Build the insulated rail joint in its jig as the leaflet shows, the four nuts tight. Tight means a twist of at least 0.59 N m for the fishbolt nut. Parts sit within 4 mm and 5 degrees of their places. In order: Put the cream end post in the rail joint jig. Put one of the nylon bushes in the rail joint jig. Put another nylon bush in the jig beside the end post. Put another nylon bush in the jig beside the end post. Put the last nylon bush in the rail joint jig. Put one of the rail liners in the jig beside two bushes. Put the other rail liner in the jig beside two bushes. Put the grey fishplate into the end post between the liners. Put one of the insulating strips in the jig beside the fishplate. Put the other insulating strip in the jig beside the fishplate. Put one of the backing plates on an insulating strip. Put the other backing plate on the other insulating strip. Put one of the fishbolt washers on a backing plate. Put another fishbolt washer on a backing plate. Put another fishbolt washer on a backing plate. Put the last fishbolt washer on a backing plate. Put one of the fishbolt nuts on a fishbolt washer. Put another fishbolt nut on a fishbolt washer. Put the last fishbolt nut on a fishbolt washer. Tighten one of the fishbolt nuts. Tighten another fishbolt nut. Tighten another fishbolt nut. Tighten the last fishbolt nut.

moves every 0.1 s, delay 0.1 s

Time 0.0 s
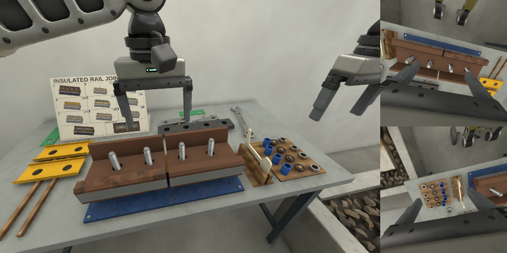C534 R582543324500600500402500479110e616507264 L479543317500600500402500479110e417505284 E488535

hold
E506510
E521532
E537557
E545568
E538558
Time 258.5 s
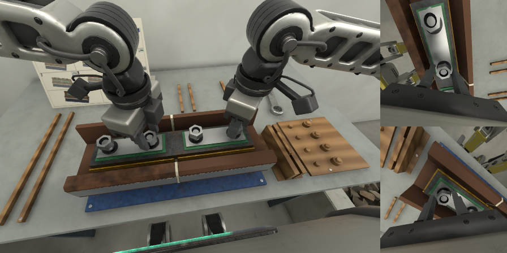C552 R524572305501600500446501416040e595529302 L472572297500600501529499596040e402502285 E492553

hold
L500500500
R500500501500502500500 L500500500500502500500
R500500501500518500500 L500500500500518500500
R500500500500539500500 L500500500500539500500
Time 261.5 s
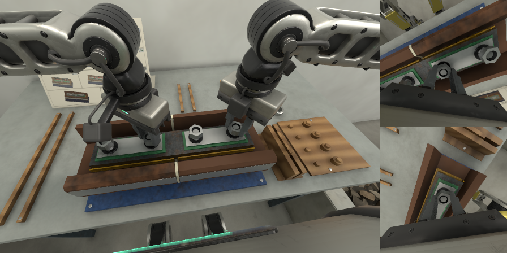C552 R524572305500600500564500423029e596525302 L472572297500600500417500556029e400519288 E492553

R500501500500514500500 L500501501500514499500
hold
hold
L500500500500500500500
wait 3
R500501500500500499511 L500500500500500500511
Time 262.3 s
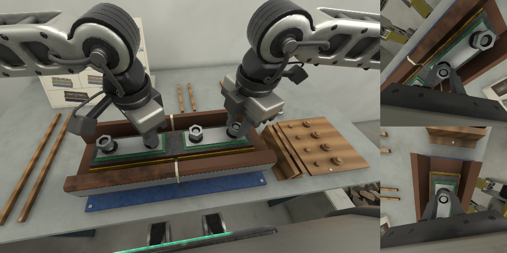C552 R524572305500600500546500411029e596525302 L472572297500600500432500573029e400520288 E492553

hold
hold
hold
R500500500500494500500 L500500500500494500500
R500500500500475500500 L500500501500475499500
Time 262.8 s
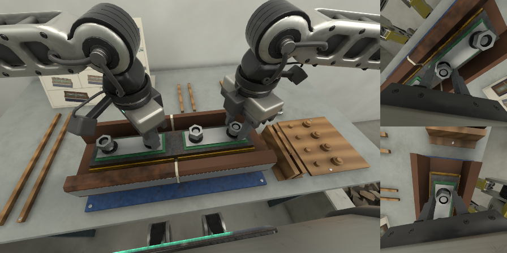C552 R524573305501600500547500412040e595525302 L472572297500600500431500573040e400520288 E492553

R500500500500456500500 L500500501500456499500
R500499500499448500500 L500500500500448500500
R500499500499447500500 L500501500500447500500
R500500500500447500500 L500501500500447500500e499494499
R500500500500447500500e501498499 L500500500500447500500
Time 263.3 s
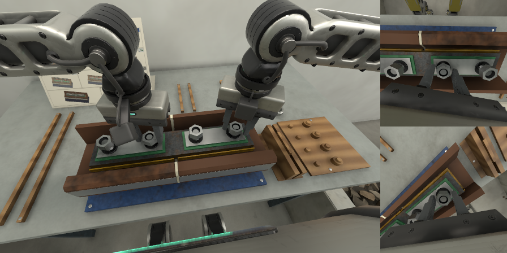C552 R524572305501600500597499476040e595526302 L472572297500600500400500497040e400519288 E492553

R500500500500447500500 L500500499500447500500
R500500500500447500500 L500500500500447500500
R500500500500446500500 L500500500499447499500
R500500500500446500500 L501500500499446499500
R500500500499447500500 L500500500500446500500e500492499
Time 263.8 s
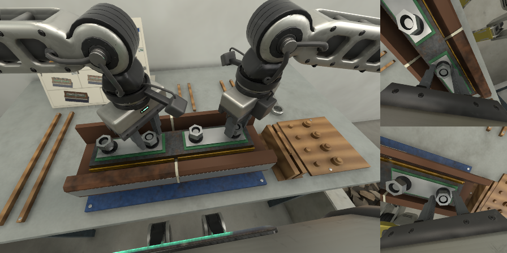C552 R524572305500600500572499570040e595527302 L472572297501600500449500414040e400517288 E492553

R500500500499447500500 L500500500500447500500
R500500500500447500500 L500500500500447500500
R500500500500447500500 L500500500500447500500
R500500500500447500500e499498500 L500500500500447500500
R500500500500447500500 L500500500500447500500
